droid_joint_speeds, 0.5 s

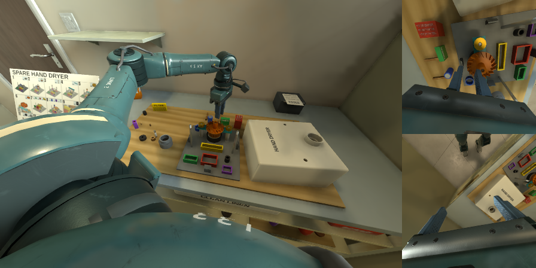R joints 153 27 -120 86 -37 100 -132, 391 -142 434, 0 0 -100, 0 100 0, 110. L joints 102 53 -103 84 -83 87 -50, 519 329 142, 0 0 -100, -99 -16 0, 28. Torso joints 498. Base. Head 42 43. Camera 91 55 484, 54 49 -68, 67 -74 0

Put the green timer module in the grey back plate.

[0.00, 0.00, 0.00, 0.00, 0.00, 0.00, 0.00, 0.00, -0.25, -0.51, -0.01, -1.04, 0.08, -0.11, 0.09, 0.69, 0.000, 0.000, 0.000, 0.000, 0.00, 0.00]
